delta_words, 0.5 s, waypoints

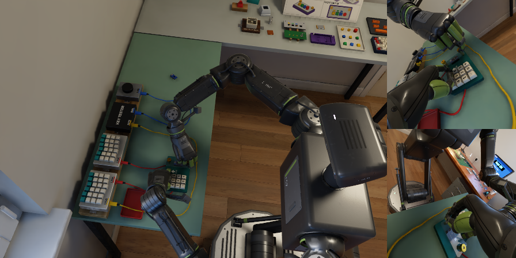R 29 1091 563, 4 100 -6, 49 -7 -87, 0, tips 24 46 120, 23 54 125, 6 56 125, -10 43 56, -22 42 51. L -61 1127 471, 1 99 10, -5 10 -99, 0, tips 33 -78 94, 28 -109 122, 6 -40 64, -10 -38 59, -22 -38 55. Base. Camera 1140, 4 84 55, 100 -4 0

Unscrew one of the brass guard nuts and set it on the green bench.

R left 5 down 2 away 1 ccw 62 tipleft 1 open 1t491492503i500500500m500500500r500499501l501500502 L down 9 near 3 tipnear 2t500499500i499511503r500500500l500500500 B500500500
